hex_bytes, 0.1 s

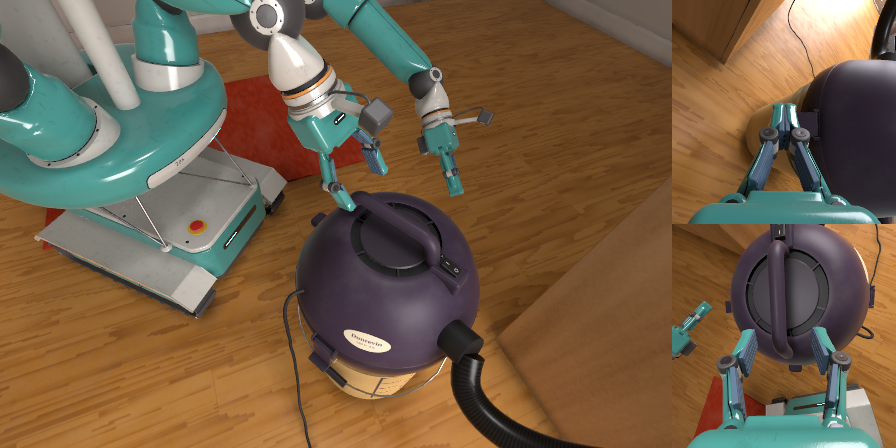R 40 343 337, 45 89 -12, -64 22 -74, 60. L 259 525 503, 27 58 -77, -53 -58 -62, 0. Camera 938, 1 79 61, 100 -1 0

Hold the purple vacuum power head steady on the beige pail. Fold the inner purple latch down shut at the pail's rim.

7F67ED8088008008006047F08008117FD80B7EEFFC
